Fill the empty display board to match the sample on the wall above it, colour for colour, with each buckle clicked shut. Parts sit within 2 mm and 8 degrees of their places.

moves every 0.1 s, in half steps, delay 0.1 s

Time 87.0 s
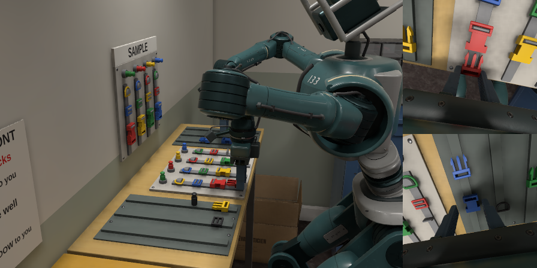C519 R520615590500600500523500597046e576546638 L526623497500600500522500598033e510544428

L491504502
L484502502
L476502505
L472502506
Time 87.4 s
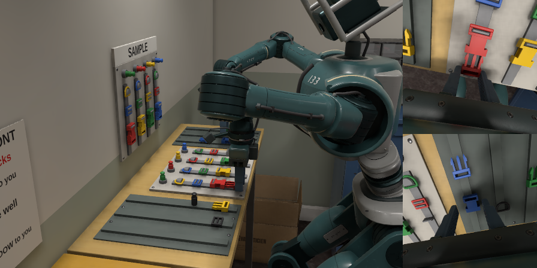C519 R520615590500600500523500597046e576546638 L525624497500600500522500598033e510545428

L470502507
L472502506
L476502505
R500504500 L475502506
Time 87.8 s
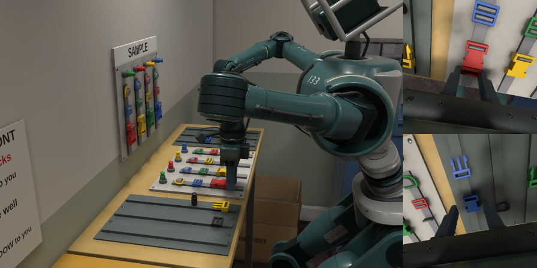C519 R520615590500600500523500597046e576546638 L520624498500600500522500598033e509545428

R498524501 L474502505
R497544502 L478502504
R497548502 L485502504
R497538502500498500500 L496502501
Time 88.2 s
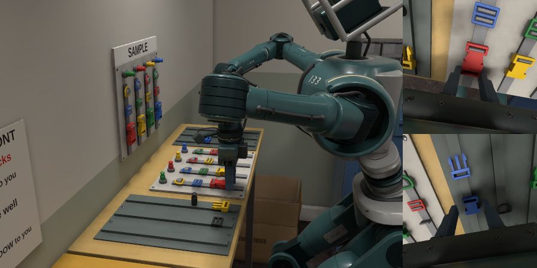C519 R520619590500600500523500597046e575547638 L519624498502600499522500598034e509546428

R497526500 L503502500
R498516501 L507502500
R500506500 L507502500
hold
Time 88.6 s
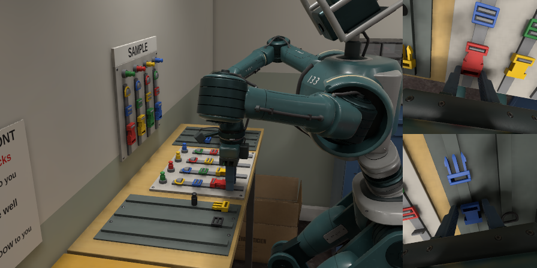C519 R520625590500600500522500598046e574550638 L520624498500600500521500598033e509546428

hold
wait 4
R503500500 L503502500
R503500500500500500476 L500502500500500497513
hold
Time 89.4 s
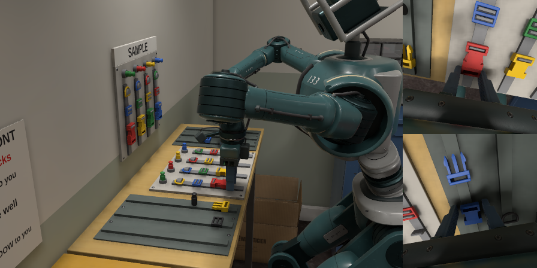C519 R520625590500600500522500598046e574550638 L520624498499600500521500598033e510546428

hold
hold
R500494500 L500496500e502488506
R500472500 L500472500e507478500
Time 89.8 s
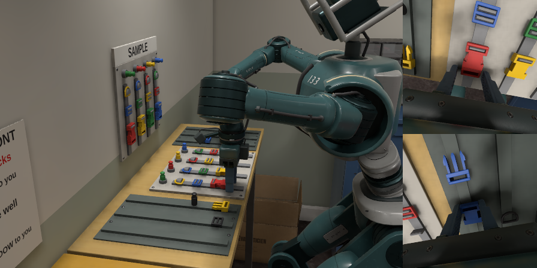C519 R520625590500600500522500598034e574550638 L520624498500600500521500598046e510546428

R499450496 L499450498
R500448477 L498450477
R501460452 L492466453
R504478422e453470468 L490482427
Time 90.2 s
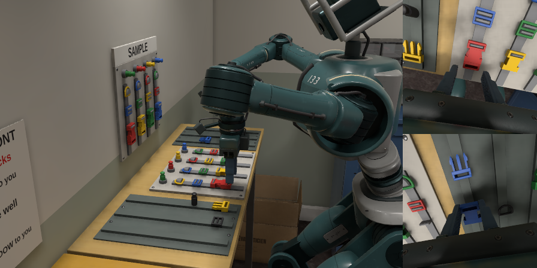C519 R520617589500600500522500598033e575547638 L519616497500600500521500598046e512542425

R505492401 L489492408
R504506399 L488498404498500501500
R504518409 L488502414
R502524433 L491504434e552520446
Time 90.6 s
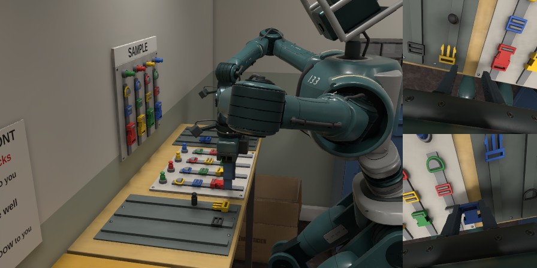C519 R521615570500600501522499598033e563542630 L517614479500600501521499598046e524546406

R502522456 L493504455
R502512479 L498502477
hold
R500500500
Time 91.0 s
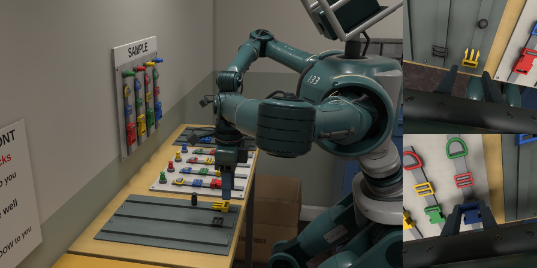C519 R521619560500600500522500598033e555543623 L516615469500600500521500598046e532549397

hold
hold
R500500500500502500500
R500502500 L500512500
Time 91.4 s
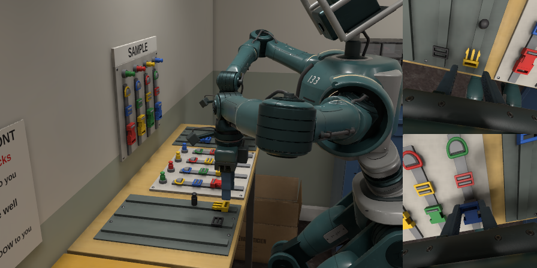C519 R521619560500600500522500598033e555543623 L516615469500600500521500598046e532549397

R500508500500500500500 L501534502
R500514500 L501546502
R500514500 L500542500
R500514500 L499530498
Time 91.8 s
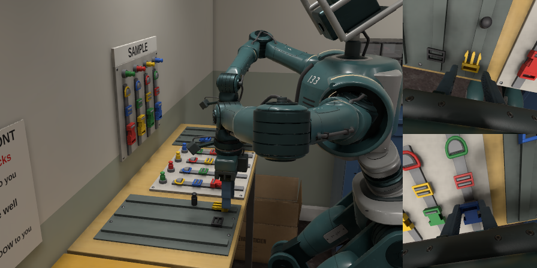C519 R521621560500600500522500597033e554543623 L516621469500600500521500598046e531551398

R500514500 L500518500
R500514500 L500510500
R500512500
R500510500
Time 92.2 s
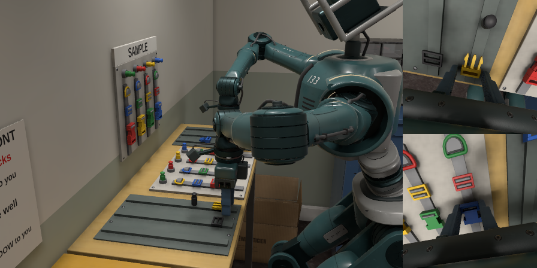C519 R521624560500600500522500597033e553545623 L516625469500600500521500598046e530553398

hold
hold
R499502498500500500513 L500500500500500500476
hold
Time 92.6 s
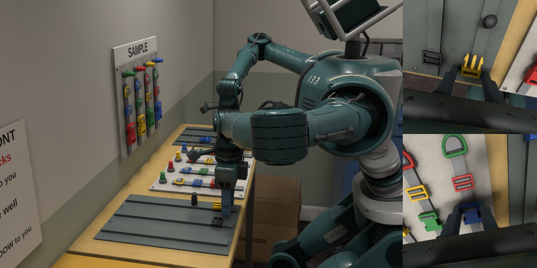C519 R521625560500600500522500597033e553545623 L516625469500600500521500598046e530553398

hold
hold
hold
hold
R500494500 L500494500
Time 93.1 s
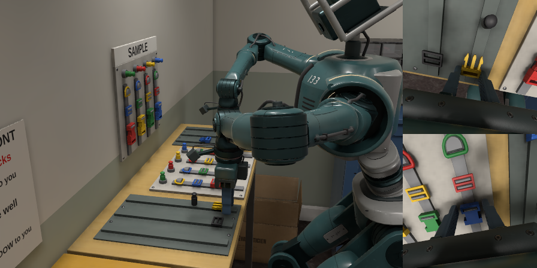C519 R521625559500600500522500597046e553546623 L516625469500600500521500598033e530553398

R501472502e507480500 L500472500
R500450503 L501450504
R495452514 L508448521
R489470528 L515462544
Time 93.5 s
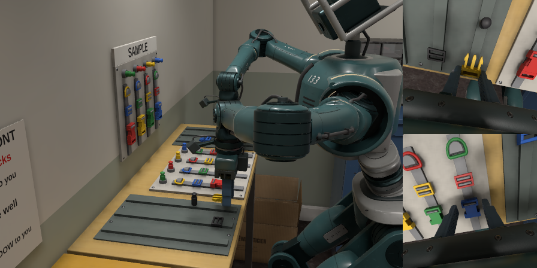C519 R521618560500600500522500597046e554542623 L516618470500600500521500598033e531551397

R479482546 L521478572e445458564
R473488558 L526488591e433452588
R471494564 L530494600
R471498567 L533498603502500499500
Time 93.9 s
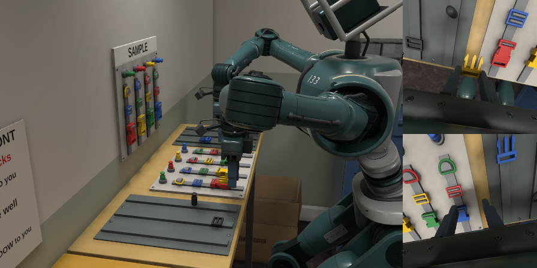C519 R517615570500600500522500597046e560542628 L521614485500600499521501598033e521543410

R471500564 L531502602
R473500563 L530506600e457484615
R473502560500502500500 L529520591e466494611
R477504555 L525536576e474510595
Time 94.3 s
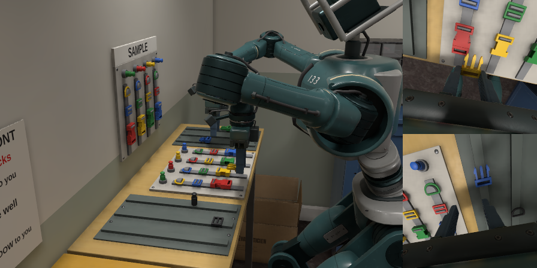C519 R511614584500600500523500597046e565544632 L527614506500600499521501598033e509538434

R481504542 L515538554e482518569
R488502527 L510530533e490516543
R495500514 L504516515e496508521
hold
